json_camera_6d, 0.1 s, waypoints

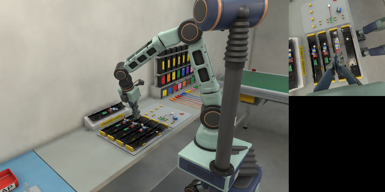R -41 100 1140, 22 77 60, 77 23 -59, 0. Base. Camera 1448, -3 -93 -37
{"arm": {"position": [-0.041, 0.100, 1.140], "rotation": [0.591, -0.597, 0.542, 0.775, 0.235, -0.587], "gripper": 0.000}, "base": [0.000, 0.000, 0.000]}

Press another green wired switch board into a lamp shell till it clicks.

{"arm": {"position": [-0.043, 0.101, 1.140], "rotation": [0.591, -0.594, 0.546, 0.776, 0.235, -0.586], "gripper": 0.000}, "base": [0.000, 0.000, 0.001]}
